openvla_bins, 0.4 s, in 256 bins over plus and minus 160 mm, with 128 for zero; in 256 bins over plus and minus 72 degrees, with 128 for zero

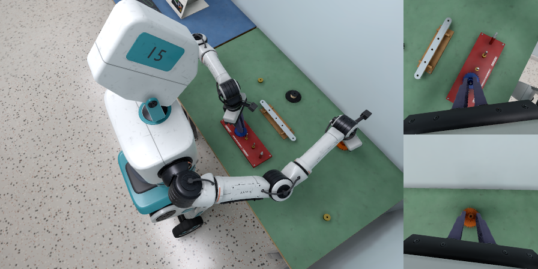R 604 25 1078, 49 21 85, 38 83 -42, 31. L 170 -30 1119, 28 50 82, -40 84 -37, 14. Base. Camera 1056, -7 -43 -90

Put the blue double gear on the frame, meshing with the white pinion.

128 128 128 128 128 128 0 128 128 128 128 128 128 57 128 128 128
